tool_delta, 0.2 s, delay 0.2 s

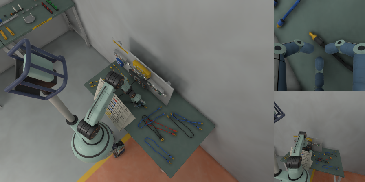R 17 1491 562, 53 81 -25, -73 58 35, 24, tips 0 -20 133, 17 10 133, -17 10 133. Base. Camera 2278, -2 90 43, 100 2 0

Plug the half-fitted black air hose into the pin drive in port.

R503494511499499500501t500499500i500500500m500500500
